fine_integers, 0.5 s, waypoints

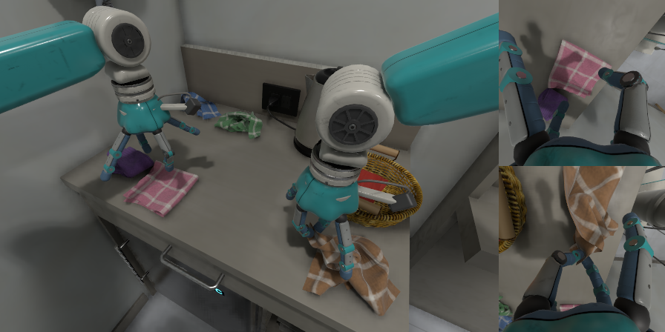R 395 -36 203, 0 0 -100, -57 82 0, 0, tips 0 -6 123, 75 0 122, 0 8 123, -77 0 121. L 475 275 235, 0 -1 -100, -51 -86 1, 67, tips 0 40 123, 97 0 108, 0 -40 123, -96 0 108. Base. Head 13 41. Camera 158 18 531, 73 16 -66, 22 -98 0
39470,-3643,20326,-9450,29927,-43,5,0,-557,12274,7547,0,12193,0,788,12348,-7658,0,12141,47480,27489,23492,30218,-8364,-29,6654,0,3998,12319,9669,0,10815,0,-3996,12331,-9606,0,10849,0,0,0,2185,7212

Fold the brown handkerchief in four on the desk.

39524,-3549,21357,-8967,29994,86,0,0,270,11815,7535,0,12201,0,-517,11588,-7603,0,12149,47373,27267,23690,29975,-8581,327,4383,0,2769,12321,9667,0,10829,0,-2768,12332,-9597,0,10877,-6,0,5,2207,7221
